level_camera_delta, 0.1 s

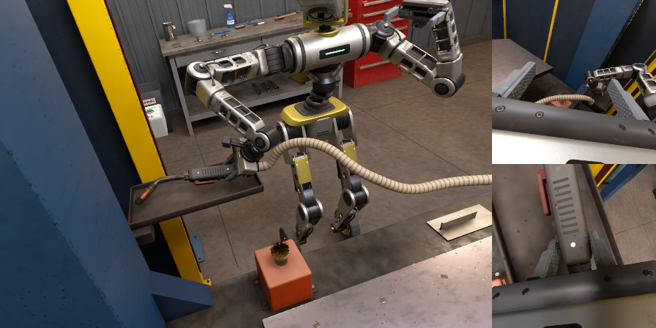R -137 556 812, -66 68 33, -10 -52 85, 45. L 425 194 916, -71 7 -70, -70 -12 70, 110. Camera 917, -8 55 83, 99 14 0

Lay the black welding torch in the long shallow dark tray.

R501498499498499498489 L500500500
